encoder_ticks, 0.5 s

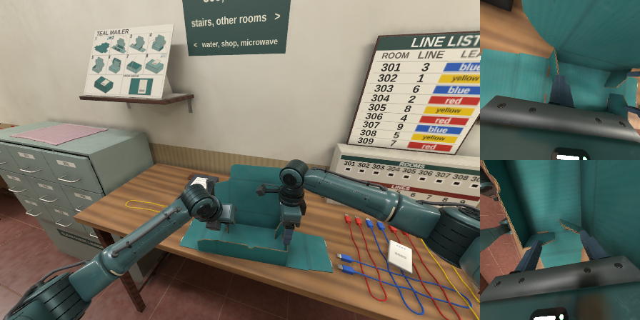R joints 76 32 -79 88 76 -92 -29, 509 -144 892, 3 -1 -100, 99 -11 3, 75. L joints 48 22 -51 99 39 -80 43, 544 42 889, 47 -29 -83, -26 -95 19, 0. Torso joints 378. Base. Head 0 27. Camera 119 0 1336, 89 0 -45, 0 -100 0
2910,2411,1147,3052,2917,999,1716,75,2590,2295,1465,3172,2488,1136,2532,0,378,0,0,2048,2047,2355

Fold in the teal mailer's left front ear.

2900,2407,1140,3038,2917,1004,1706,75,2587,2390,1548,3310,2660,954,2617,0,377,0,0,2048,2047,2355
